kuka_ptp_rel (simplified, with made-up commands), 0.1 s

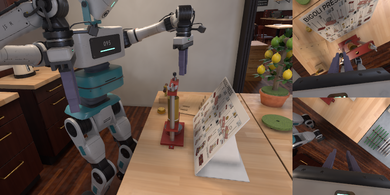R joints 121 72 -96 102 104 -110 -18, 400 -395 349, 0 0 -100, 77 -64 0, 42. L joints 107 28 -91 84 104 -99 59, 500 133 315, 0 0 -100, 4 -100 0, 16. Torso joints 359. Base. Camera 850 -665 571, -54 74 -41, 82 56 -6

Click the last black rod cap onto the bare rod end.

L: PTP_REL {A1 0.37, A2 -4.37, A3 0.70, A4 -3.79, A5 0.27, A6 -0.69, A7 0.79}
L: GRIP(0.0)
